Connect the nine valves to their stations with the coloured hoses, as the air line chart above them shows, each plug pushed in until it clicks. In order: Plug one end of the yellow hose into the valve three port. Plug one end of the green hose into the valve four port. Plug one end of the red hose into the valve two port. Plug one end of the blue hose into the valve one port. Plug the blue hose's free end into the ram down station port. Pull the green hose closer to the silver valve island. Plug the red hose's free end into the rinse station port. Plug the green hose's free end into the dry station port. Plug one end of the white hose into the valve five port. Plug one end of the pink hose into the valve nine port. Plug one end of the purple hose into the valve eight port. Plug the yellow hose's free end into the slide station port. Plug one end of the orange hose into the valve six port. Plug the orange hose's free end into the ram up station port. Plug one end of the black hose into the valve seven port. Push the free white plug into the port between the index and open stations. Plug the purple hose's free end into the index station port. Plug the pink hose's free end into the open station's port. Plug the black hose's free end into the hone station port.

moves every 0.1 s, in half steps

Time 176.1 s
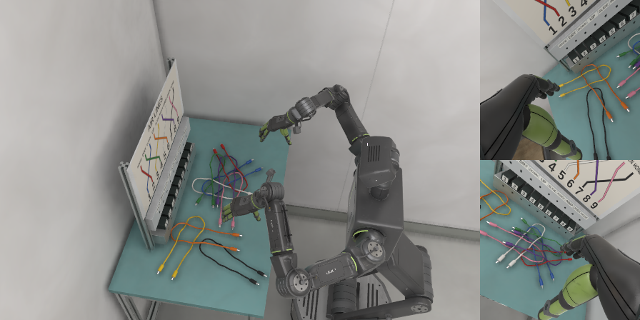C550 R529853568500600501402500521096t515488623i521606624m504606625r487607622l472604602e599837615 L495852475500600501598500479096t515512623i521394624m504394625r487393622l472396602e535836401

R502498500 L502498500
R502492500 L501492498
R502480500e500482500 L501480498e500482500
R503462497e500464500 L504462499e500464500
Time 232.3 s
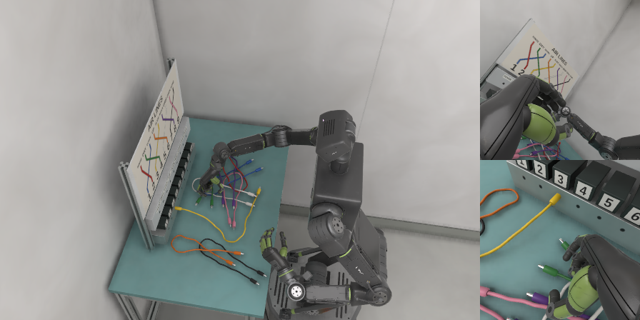C550 R460928552529586458405529493034t515513609i515580610m507544574r490541566l478539560e540886603 L526874469511492599586551495029t515475625i521431625m504431625r488431622l473429609e615894420

R493494505498502482500
R498496502500500490500
hold
R502498500500500500500
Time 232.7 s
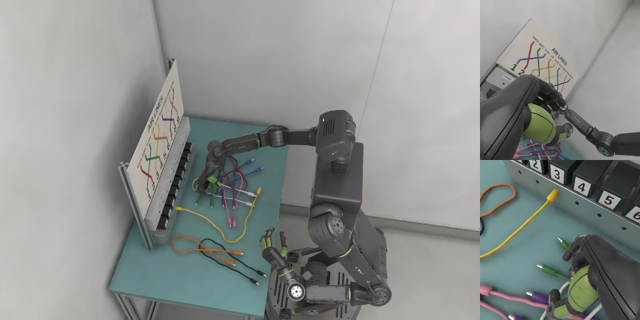C550 R460928552537583458408537493034t515513609i515580610m507544574r490541566l478539560e536884601 L526874469511492599586551495029t515475625i521431625m504431625r488431622l473429609e615894420

hold
R500500500498502502500t501505497i501494498
R502502500498502513500t501508499i500497500
R504506499499504525500t501512498i502489496m500500498r500500498l501500498
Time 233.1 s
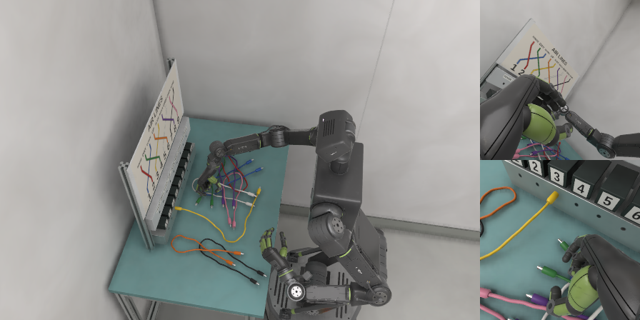C550 R459928552531585456405531494026t516519608i516576609m507544574r490541566l478539560e538885602 L526874469511492599586551495029t515475625i521431625m504431625r488431622l473429609e615894420

R504508499499508535500t501505499i501493499m500500501r500500499l501500500
R504508497498508541500t501503498i501497498m500500501
R504508497497506537500t501511495i501490496m500500499r500500499l500500499
R504506499498506529500t500499500i500499501m499500500r500500501l500500501
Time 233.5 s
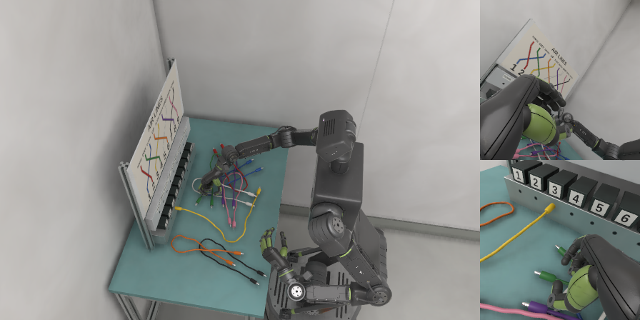C550 R459930552505589454400505498011t517529605i518566605m507544573r490540565l479539559e549891606 L527874469511492599586551494029t515475625i521431625m504431625r488431622l473429609e615894420

R502502500499504516500t500499500i500501501
Rt500495502i499504502r500500501l500500501
R500500500m500500501
hold
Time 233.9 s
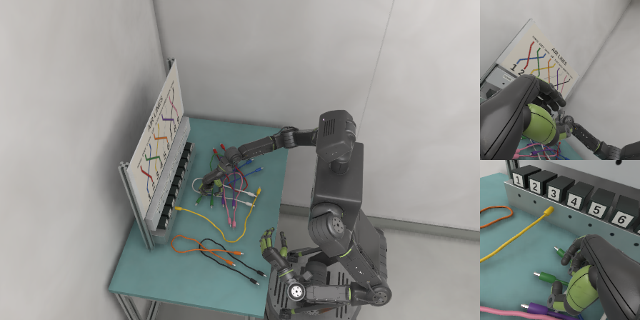C550 R459931551500589454400500500017t517525606i517569607m506544574r490540566l479539560e552892607 L526874469511492599586551494029t515475625i521431625m504431625r488431622l473429609e615894420

hold
hold
R499500496502500502500t500503499i500498499
R495502493506500501500t501510497i502491497m500500498r500500498l500500498
R492504489508500498500t501504499i501496499m500500499r500500499l500500499
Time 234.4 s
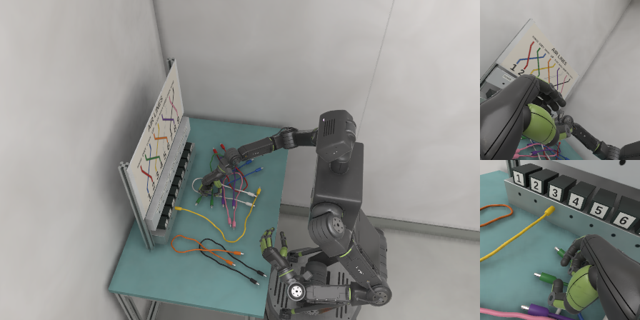C550 R458931551500590456400499500012t517528606i518566606m506544574r490540566l479539559e551892606 L527874469511492599586551494029t515475625i521431625m504431625r488431622l473429609e615894420

R490504490508500500500t501511496i501490496m500500497r500500498l500501498
R490506490508500500500t500499501i500499501m500500501r500500501l501500501
R492506489510500500500t500496502i499504502
R494510491508500500500
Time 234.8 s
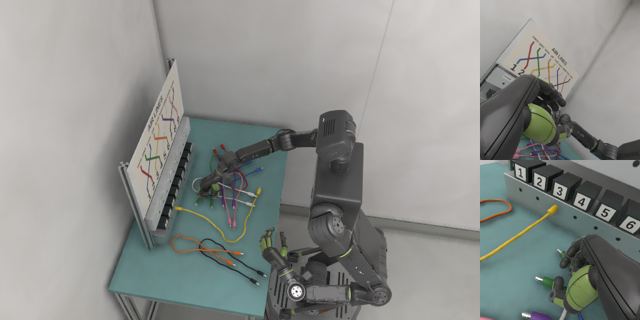C550 R456933549500593463400500499008t518530606i518564607m506543573r490540566l479539559e548892603 L526874469511492599586551495029t515475625i521431625m504431625r488431622l473429609e615894420

R496512493506500501500l500500501
R503514495
R508514498
R508514500e509510496
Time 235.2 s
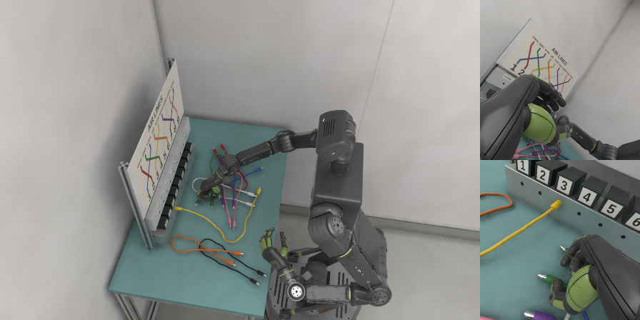C550 R456936548500594465400499499012t518528606i517566607m506543574r490540566l479539560e548893602 L526874469511492599586551495029t515475625i521431625m504431625r488431622l473429609e615894420

R506512501e507510495
R500512502
R492514502t499499501
R494518501t498498502
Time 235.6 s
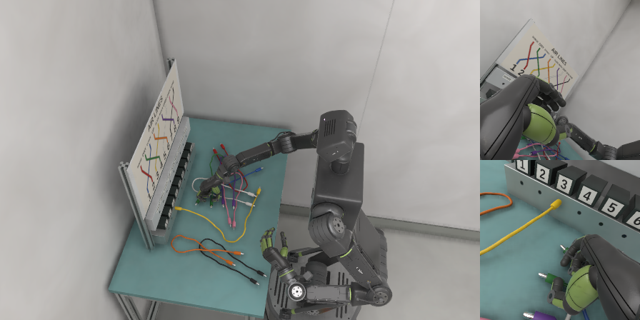C550 R456937548499593464400499499011t519529604i517566607m506543574r490540566l479539560e548894601 L527874469511492599586551495029t515475625i521431625m504431625r488431622l473429609e615894420

R500522500t498497503
R502524502
R504524501t497496504
Rt497495505
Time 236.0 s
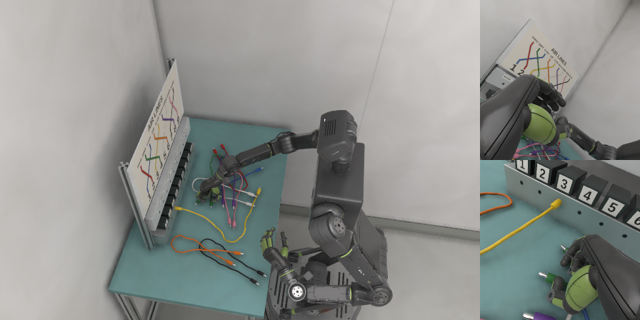C550 R456938548499593464400499499010t519530603i517566607m506543574r490540566l479539560e548894601 L527874469511492599586551495029t515475625i521431625m504431625r488431622l473429609e615894420

R502524502t496494505
Rt496494506
Rt495493506
R502522502t495493507
R504512501
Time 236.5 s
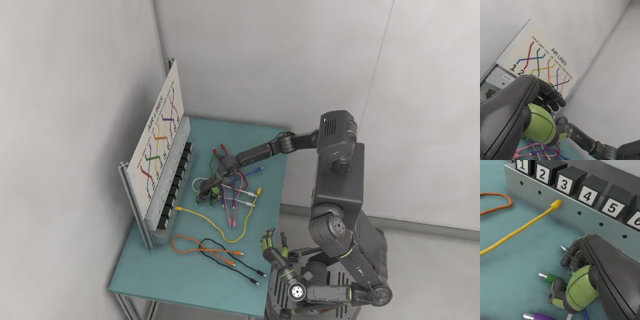C550 R455937548499593464400498499011t518529604i517566607m506543574r490540566l479539560e548894601 L527874469511492599586551495029t515475625i521431625m504431625r488431622l473429609e615894420

R505504503504500497500t495492507
R503510504509500496500
R503518504516502497500t496494505
R505522503518502497500
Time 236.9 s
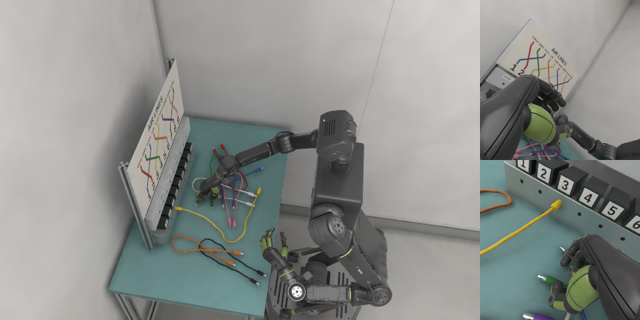C550 R456936548500595470400500500014t517526607i517566607m506543574r490540566l479539560e546894601 L527874469511492599586551495029t515475625i521431625m504431625r488431622l473429609e615894420

R505526503516500497500t496496504
R503526505t497497503
hold
Rt497498502
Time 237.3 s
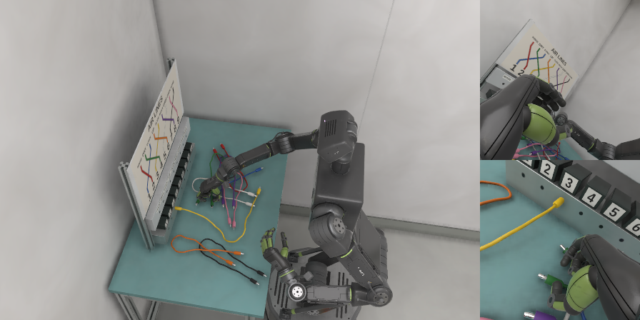C550 R456937548500597476400500500015t517525607i517566607m506543574r490540566l479539560e545893600 L527874469511492599586551495029t515475625i521431625m504431625r488431622l473429609e615894420

Rt497499502
R501522506t497500502
R501510506
R501500506504500499500t497501502
R499502506510500500500
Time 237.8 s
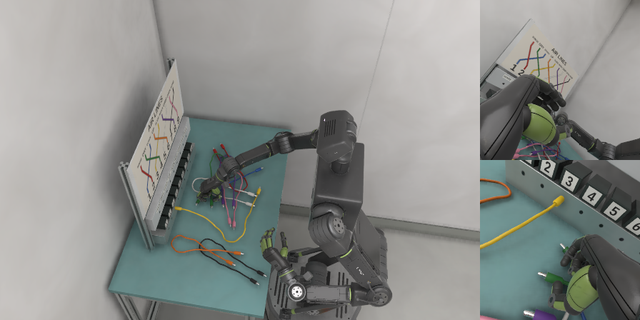C550 R456937549501597478400502500015t515525608i517566607m506543574r490540566l479539560e545893600 L527874469511492599586551495029t515475625i521431625m504431625r488431622l473429609e615894420

R498504502516500501500t501502499
R500508500523500502500t503502499
R502508500527500501500t503501499
R502508498522500500500
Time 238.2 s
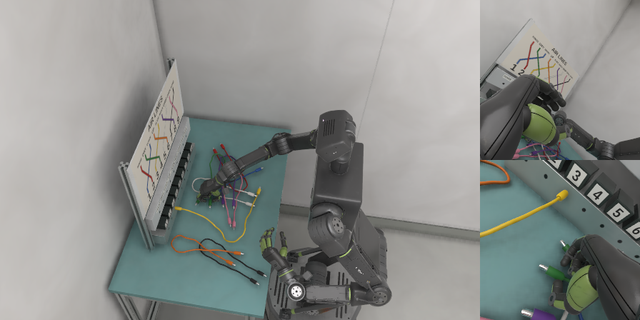C550 R456939549501600493400501500013t517527607i517566607m506543574r490540566l479539560e543893598 L526874469511492599586551494029t515475625i521431625m504431625r488431622l473429609e615894420

R500506500516500501500
hold
Re501504494
hold
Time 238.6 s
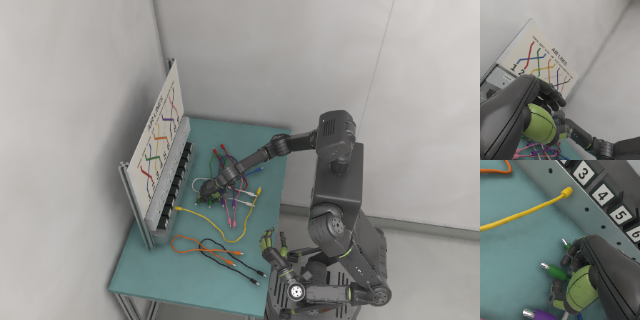C550 R456940550501600501400501500013t517527607i517566607m506543574r490540566l479539560e542893596 L526874469511492599586551495029t515475625i521431625m504431625r488431622l473429609e615894420

hold
hold
R500502502
R500506502
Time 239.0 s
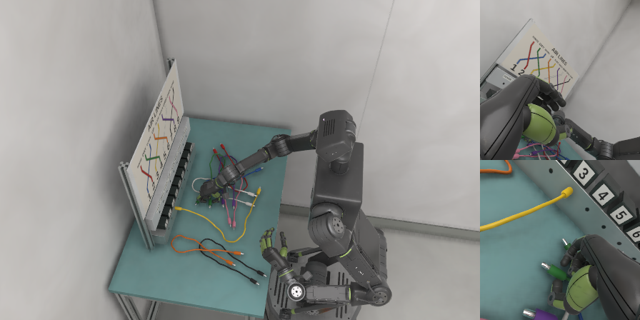C550 R456940550501600501400501500013t517527607i517566607m506543574r490540566l479539560e542893596 L526874469511492599586551495029t515475625i521431625m504431625r488431622l473429609e615894420

hold
Ri500500501
hold
hold
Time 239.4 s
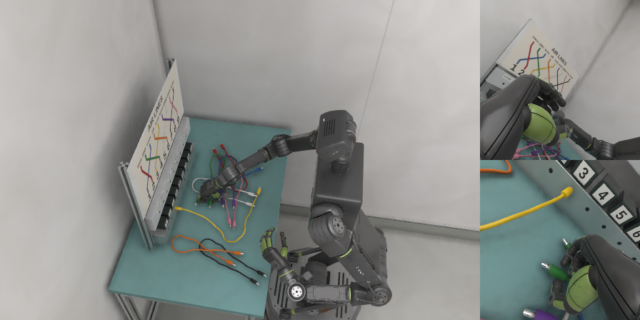C550 R456940550500600501400500500013t517527606i517566607m506543574r490540566l479539560e542893596 L527874469511492599586551495029t515475625i521431625m504431625r488431622l473429609e615894420

R502502500t500505500i500496501
hold
R502500502i500495500
Ri501495500
